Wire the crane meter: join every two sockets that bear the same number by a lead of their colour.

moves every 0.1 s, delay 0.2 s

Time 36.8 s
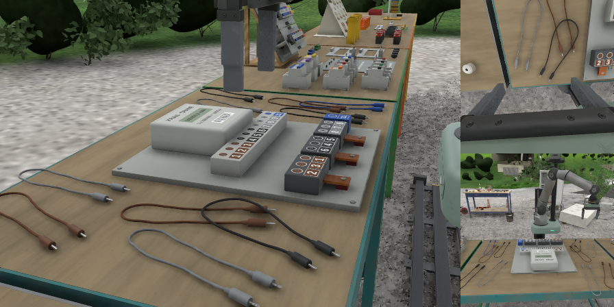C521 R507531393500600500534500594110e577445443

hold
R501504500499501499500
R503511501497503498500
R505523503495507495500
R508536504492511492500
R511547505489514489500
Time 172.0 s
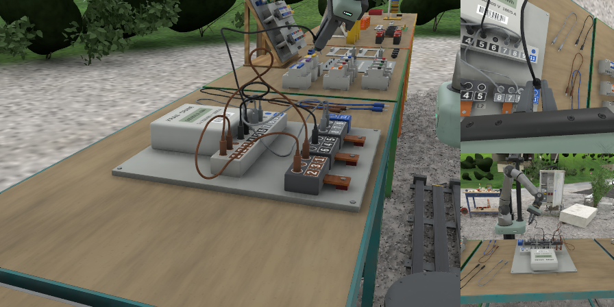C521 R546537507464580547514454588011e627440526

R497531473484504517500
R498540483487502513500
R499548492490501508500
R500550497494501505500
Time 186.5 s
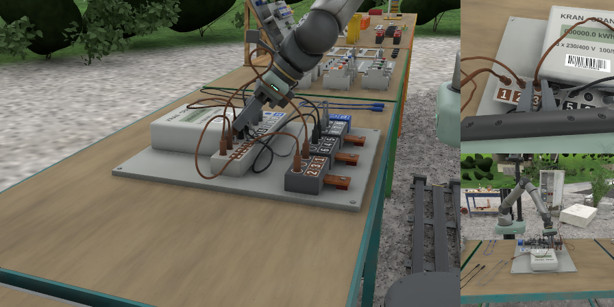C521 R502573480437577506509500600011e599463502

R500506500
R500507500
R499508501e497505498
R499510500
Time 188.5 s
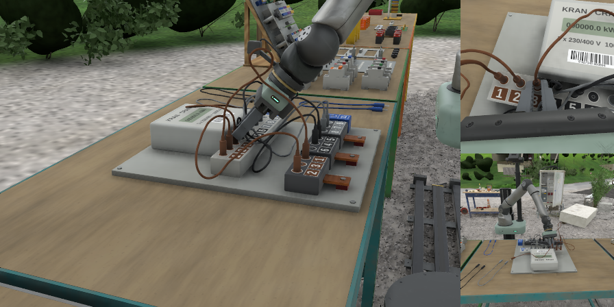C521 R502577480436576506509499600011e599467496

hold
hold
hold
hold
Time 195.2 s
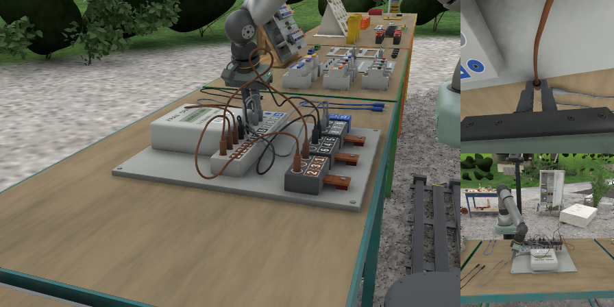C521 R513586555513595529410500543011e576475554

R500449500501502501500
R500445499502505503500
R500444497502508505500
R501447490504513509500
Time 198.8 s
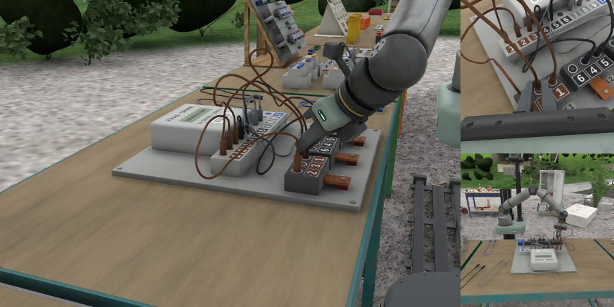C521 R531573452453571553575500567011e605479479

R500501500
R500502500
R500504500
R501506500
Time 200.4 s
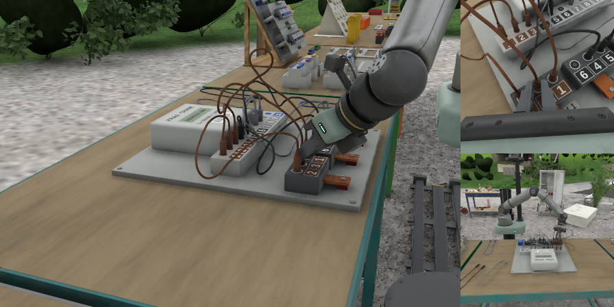C521 R532578452452570553575500566011e604482477

hold
R500499500500500500510
hold
hold
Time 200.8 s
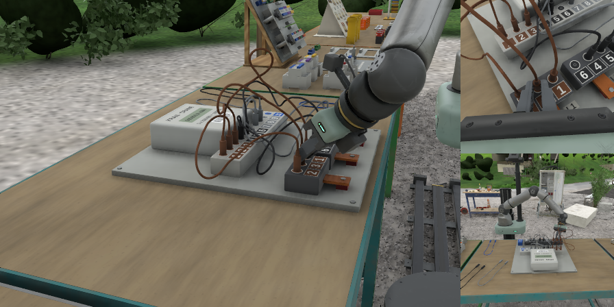C521 R532577452453571553575500567011e603481478

hold
R500500499
R502498498
R504493496
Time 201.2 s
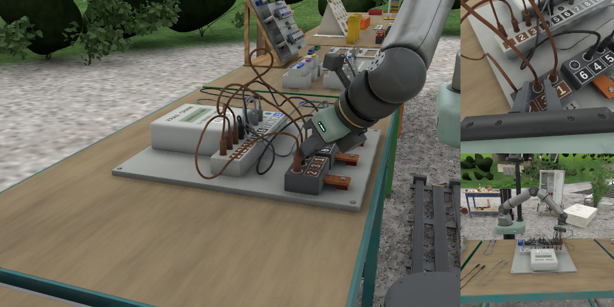C521 R532577452453571553575500567021e603481478

R505482494
R506471492
R507459492499500499500
R507449493
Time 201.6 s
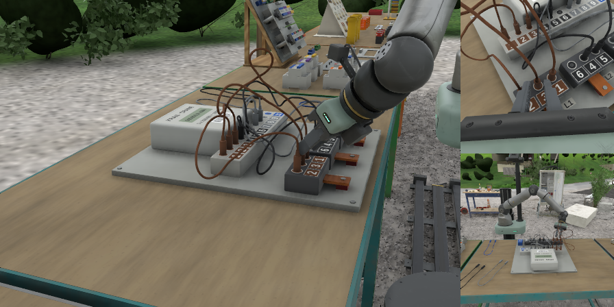C521 R533572450453571553575500567021e605479479

R505447498498500498500
R503451504496500496500
R499458517494500495500
R497467529493500494500
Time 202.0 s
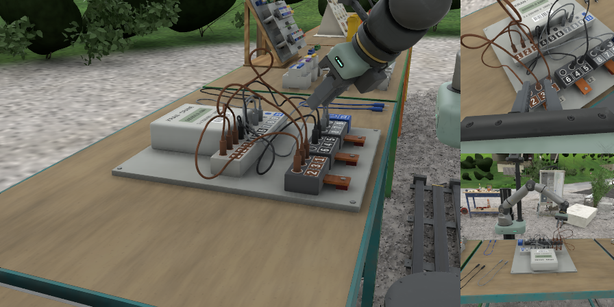C521 R536550448455574550574500567021e609469484

R494479542493500493500
R492490551493500492500
R490497557492500492500
R490500559492500493500
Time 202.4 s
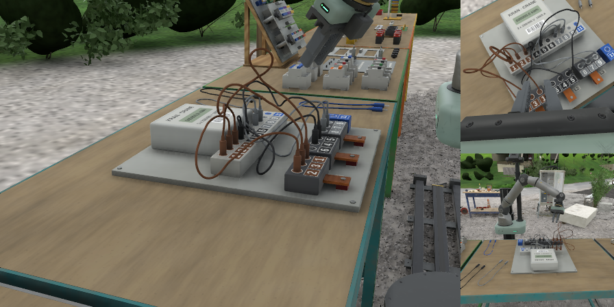C521 R534538460461581543574500567021e612457499

R490501559492500493500
R490501558492500493500
R490501559492500493500
R490501559493500493500
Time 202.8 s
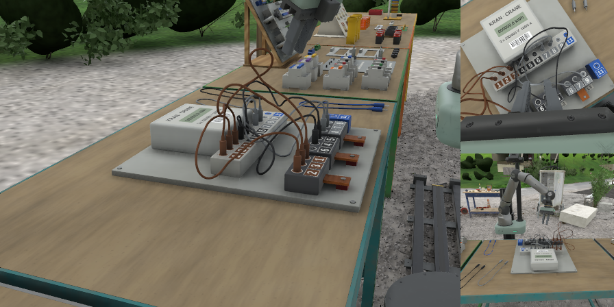C521 R529537489472591532574499568021e613448516

R491501556493500493500
R491501554493500493500
R490500556492499493500
R490500558492499493500
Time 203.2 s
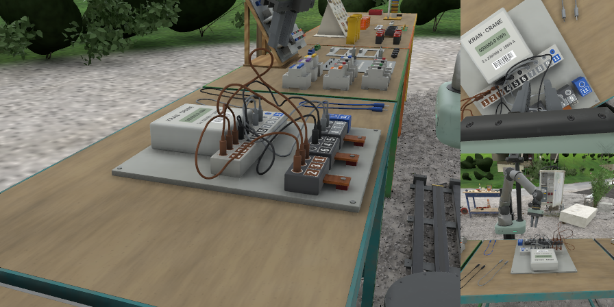C521 R524538514482596521574499568021e612445529

R490501558493500493500
R490501558493500493500
R490501559492500493500
R490500560492500493500
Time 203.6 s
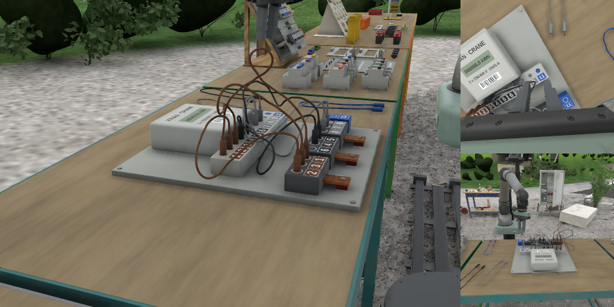C521 R520538536492599511573499568021e608446540

R490501558492499493500
R490504556492499493500e477522535
R492513551492500493500
R494523543493500494500
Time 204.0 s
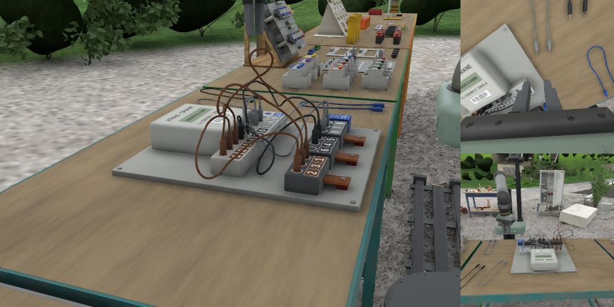C521 R514538566504600497572499569021e599453553

R496533529493500494500
R499542517493500494500
R501552507493500493500
R502557500492500494500
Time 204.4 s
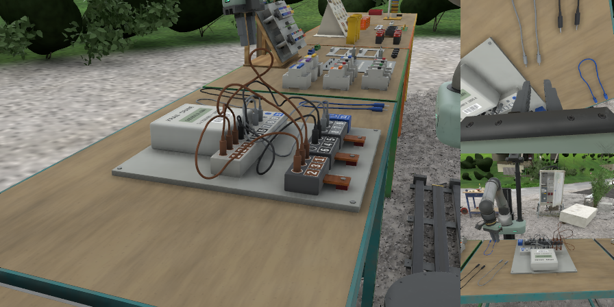C521 R511550582515598486572499569021e588465567

R503555497493500494500
R503547497494499495500
R502534497496499497500
R501521499498500498500
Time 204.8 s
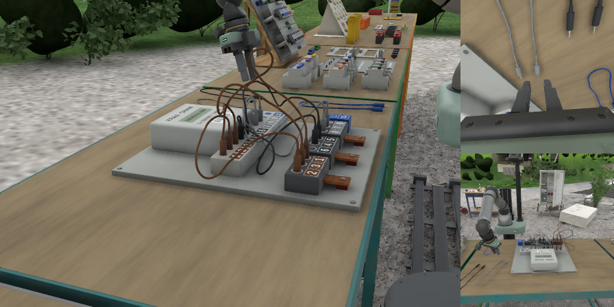C521 R512574582525594475572500570021e578480573

R500509500
hold
R501499500500500500500
hold
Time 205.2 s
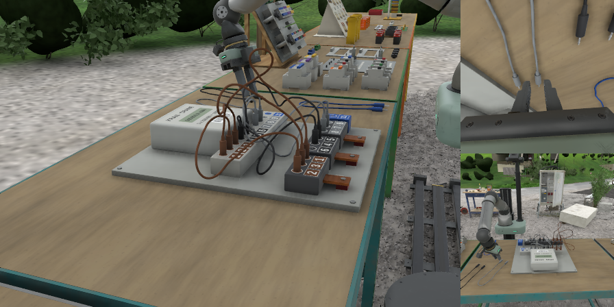C521 R513582582527592472571500570021e574487575

R500501500499500500500
R502503498497500498500
R505507495495500496500
R507513492493500493500
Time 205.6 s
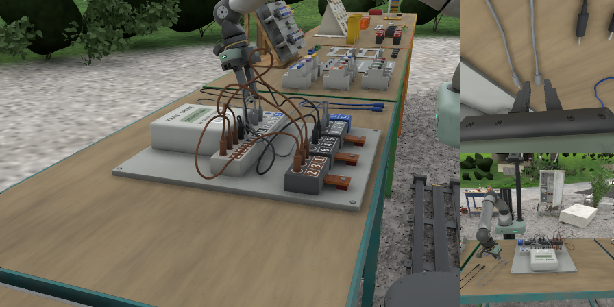C521 R513582582528592471571500570021e574487576

R508516491491501491500
R507517493492501493500
R506514495495500495500
R503509497
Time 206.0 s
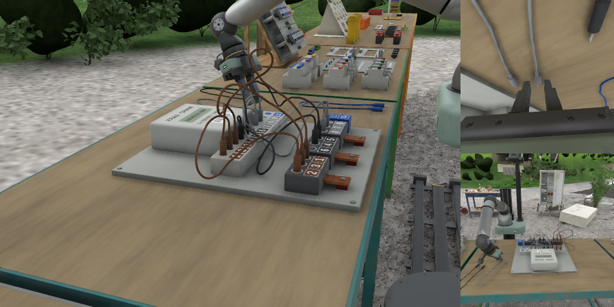C521 R516588578537584461572500569021e572495578

R500506499
hold
R500501500499500500478
hold
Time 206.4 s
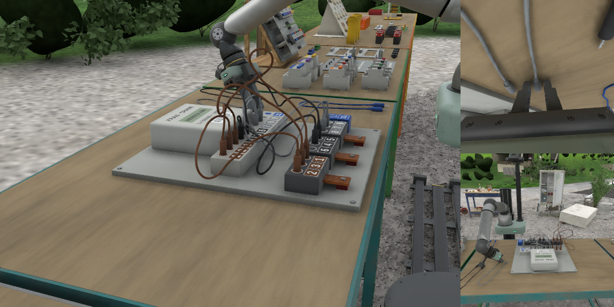C521 R517592578540582459572500570021e570500579

R500500500500500500500
hold
R500499500
R500496500
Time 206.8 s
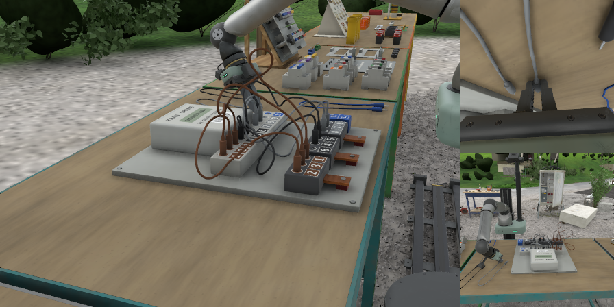C521 R517592577540582458572500570011e570501580

R500492500502500501500
R500488501506498503500
R499484503511496506500
R498481505518494510500
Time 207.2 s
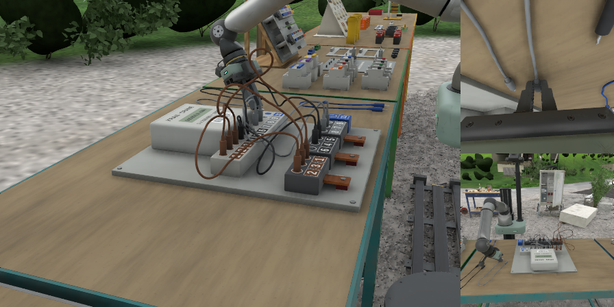C521 R517590578540582459572500570011e571499579

R497478506523491514500
R496478506525488517500
R496479505524486519500
R496479502522483520500
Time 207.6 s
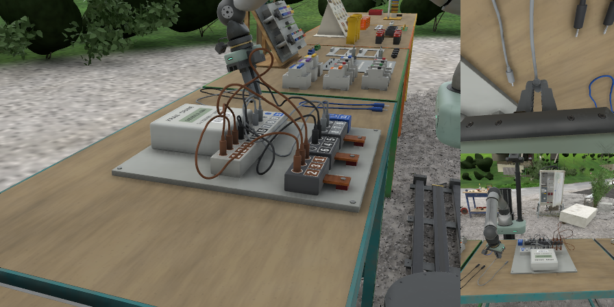C521 R516582579528595485566492575011e576481569

R495478498521479521500
R495480493518476522500
R495482487514474522500
R496486483510473520500
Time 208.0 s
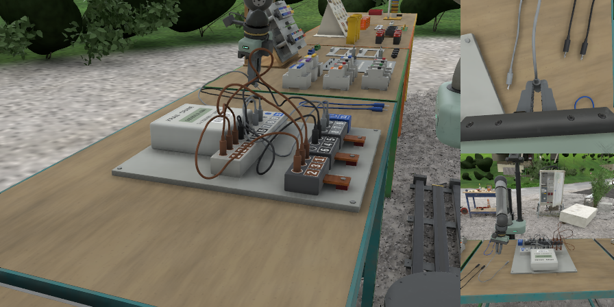C521 R514571580491597524544482588011e588461554

R497490479507472519500
R498493476504470518500
R499493472501468516500
R500494471498466514500e509494508
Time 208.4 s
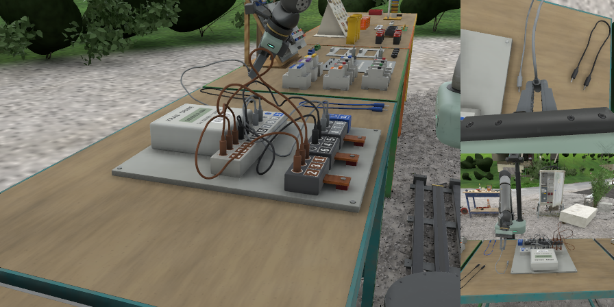C521 R513566572451584524510479597011e600451543

R501495471496465512500e505497520
R503496471493466509500e500501526
R504495471492467507500
R505495470490466504500
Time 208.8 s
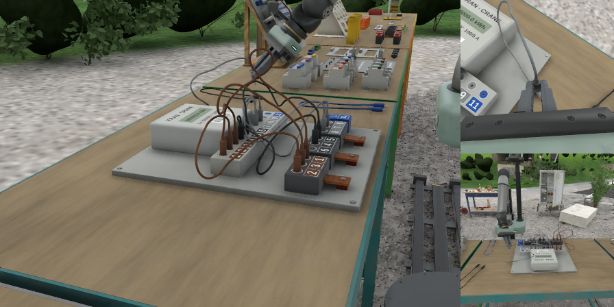C521 R514563559432572490465480591011e604448544

R506497469489465502500
R508503469488466499500
R509510469488468497500
R508517474490475497500
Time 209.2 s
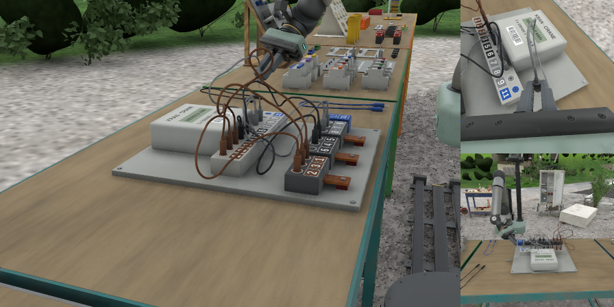C521 R517562547442565451428488569011e601451554

R505521480493484498500
R501520483497491499500
R498517485499496499500
R496511486
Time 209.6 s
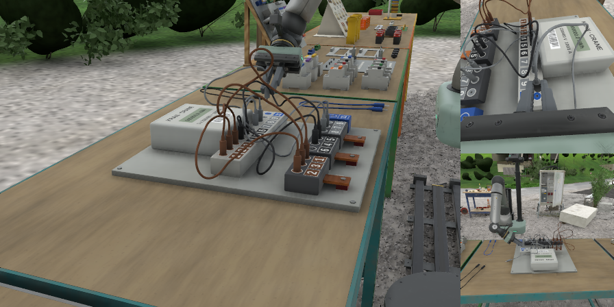C521 R521570534470558424407500536011e589461559

R495505487
R495501490
R496500494
R498500497
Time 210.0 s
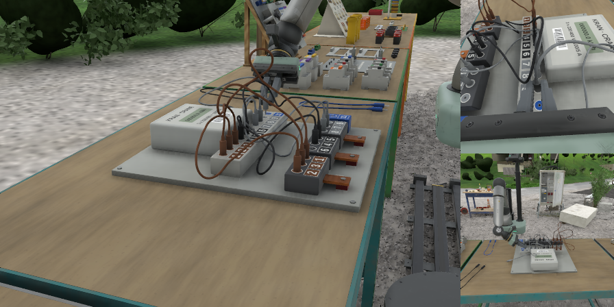C521 R520574528472558423406501534011e585465558

hold
hold
hold
hold
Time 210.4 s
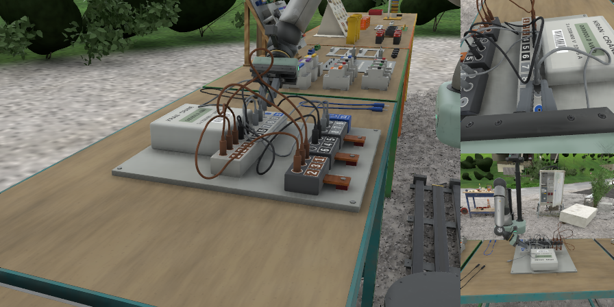C521 R519574527472558423406501534011e584465557

R500500500498500501500
R501501500497500502500
R501504500
R500507500
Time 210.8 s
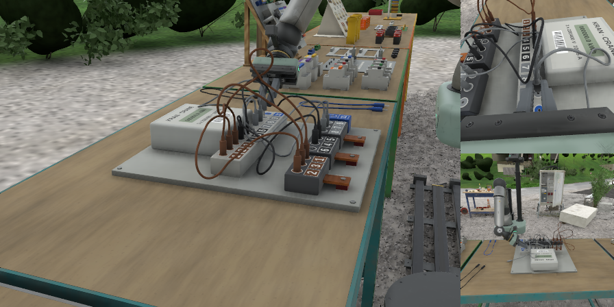C521 R519574527472556422406500534011e584466557

R500509500
R500509500
R500512500
R500513500
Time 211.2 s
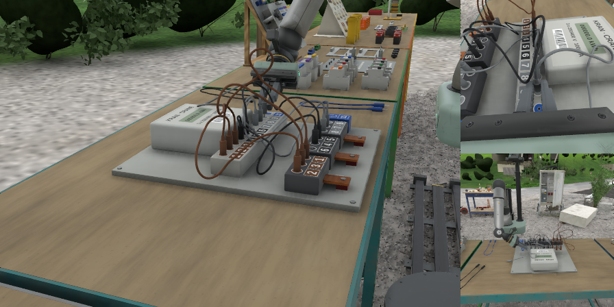C521 R519576527471555421406500535011e583467559

R500512500
R500509500
R500504500
R500500500
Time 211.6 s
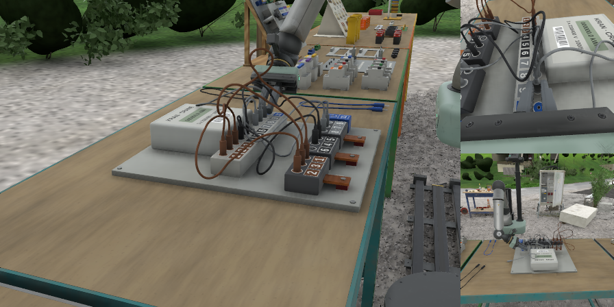C521 R519578527471554421406500534011e581469560

R500499500
hold
hold
hold
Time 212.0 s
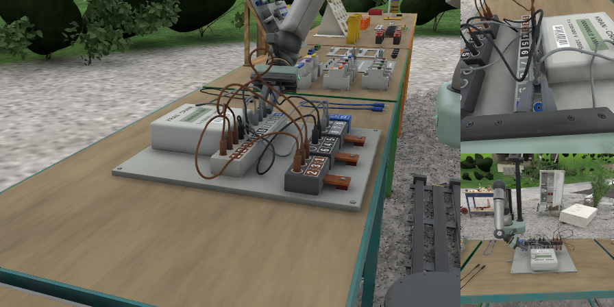C521 R519578527471555422406500535011e582469559

R500499500500500500510
hold
hold
hold
R501499502
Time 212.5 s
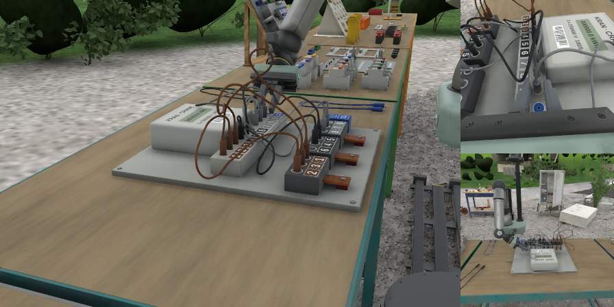C521 R519578527471555422406500535021e582468559

R502498504
R503494508
R503487513501500499500
R502482520504501497500
R500481525509502495500
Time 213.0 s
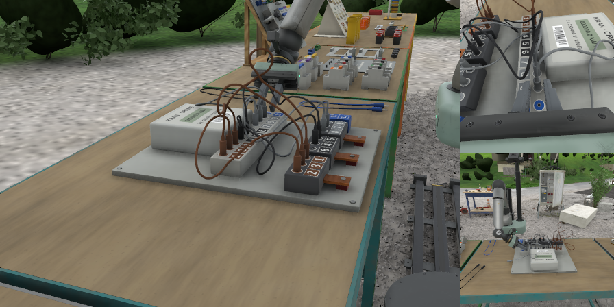C521 R520576529471555422406500534021e583467559

R497485527515502491500
R493491530522504487500
R489498532526506485500
R487502531529507484500
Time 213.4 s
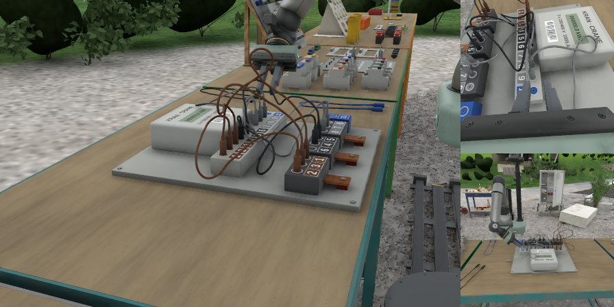C521 R520569538473565429407502537021e589461556

R486507529529508485500
R486512528526507488500
R487517526522506490500
R489521520517505493500
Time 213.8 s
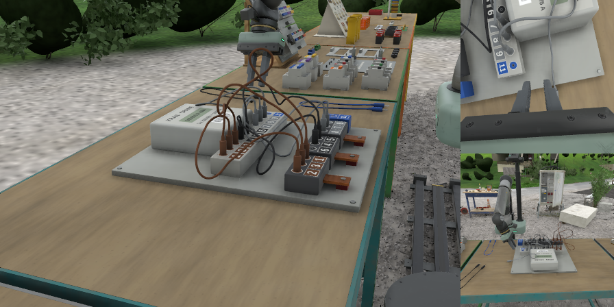C521 R515568551486592462412505546021e588460542

R493520513511503496500
R496515507505501498500
R498509503502500499500
hold
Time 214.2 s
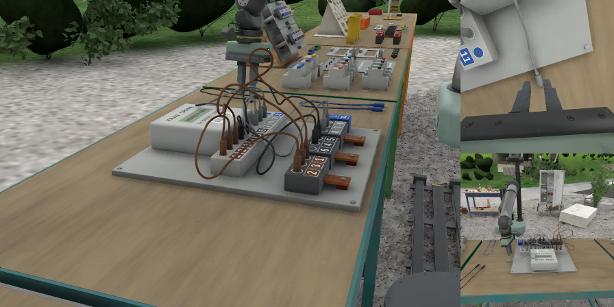C521 R509577562496600493417501555021e580470532

R500501500
hold
hold
R501504500503498498500e497507489
R502509500507495496496e493515477
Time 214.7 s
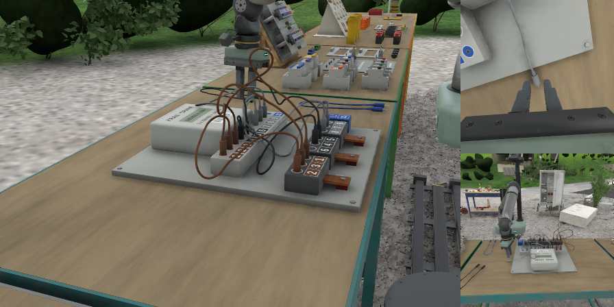C521 R509579563497600495417500555021e579472532

R503516500512491494500e490524466
R504519502515489492500e489532459
R503519501513490493500e491531464
R501517500509493495500e493527474
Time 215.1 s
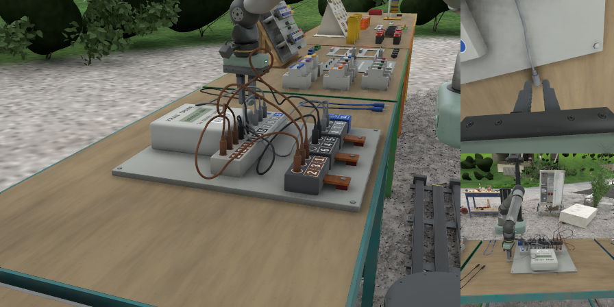C521 R510584563504600508411499547017e576478523

R501512501505496497500e496517486
R501507500502499499500e498507495
hold
R500501500500500500483
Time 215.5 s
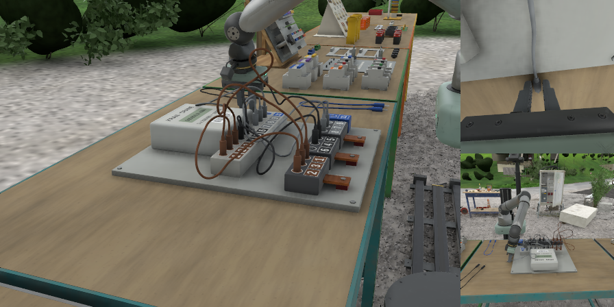C521 R510590563509597521408500538017e573489511

hold
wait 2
R500499500
R500496500
R500490500
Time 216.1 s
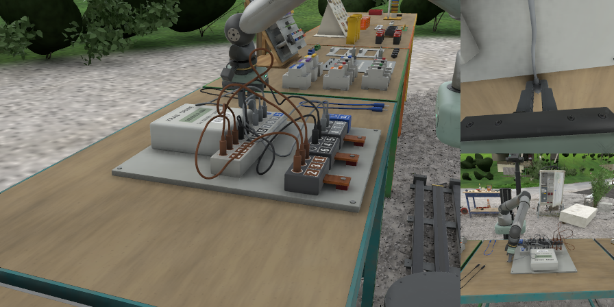C521 R511591563509597521408500538011e573489511

R500481500
R500471500499500500500e507492494
R500460500e510487494
R499452499498500500500
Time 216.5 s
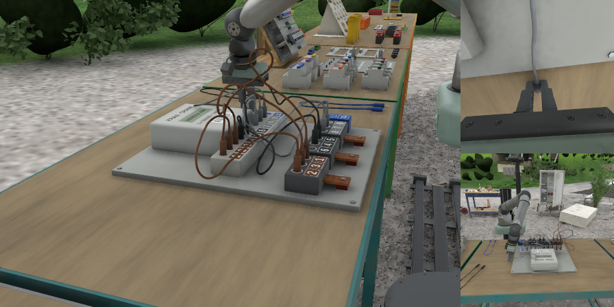C521 R510588563509597521408500538011e575487510

R500446499496499500500
R501443498493498501500
R505443493488498502500
R509447487483497502500
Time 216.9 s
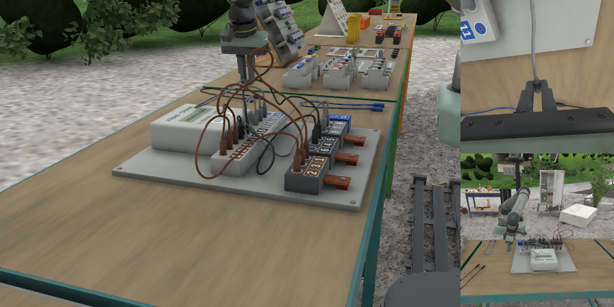C521 R510566563508598517407501538011e580478511

R517459479479496502500
R524471471477495503500
R531482465477495505500
R537490460477495505500
